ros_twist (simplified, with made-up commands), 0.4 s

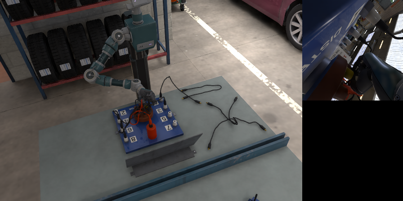R 576 -141 94, 92 -40 1, 40 92 0, 2, tips 16 37 106, 18 62 108, 6 46 62, -10 43 55, -22 42 51. Base. Camera 1777 -446 1283, -71 19 -68, 34 94 -9

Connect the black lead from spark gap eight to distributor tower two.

twist: {linear: {x: 0.000, y: -0.003, z: -0.002}, angular: {x: 0.00, y: 0.00, z: 0.00}}
gripper: {position: 0.000}
thumb: {thumb_x: 0.000, thumb_y: 0.000, thumb_z: 0.000}
index: {index_x: 0.000, index_y: 0.000, index_z: 0.000}
middle: {middle_x: 0.000, middle_y: 0.000, middle_z: 0.000}
ring: {ring_x: 0.000, ring_y: 0.000, ring_z: 0.000}
little: {little_x: 0.000, little_y: 0.000, little_z: 0.000}
cmd_vel: {linear: {x: 0.000, y: 0.000}, angular: {z: 0.000}}
